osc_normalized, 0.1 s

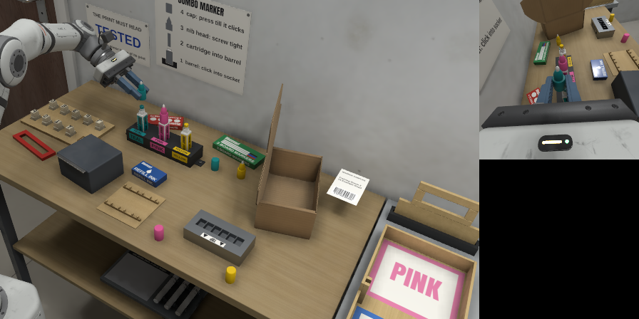R 673 -123 152, -18 -86 -48, -97 24 -7, 22. Base. Camera -329 -614 819, 77 15 -63, 26 -96 9

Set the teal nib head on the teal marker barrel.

[-0.007, -0.002, -0.027, -0.014, 0.026, 0.004, 1.00, 0.000, 0.000, 0.000]
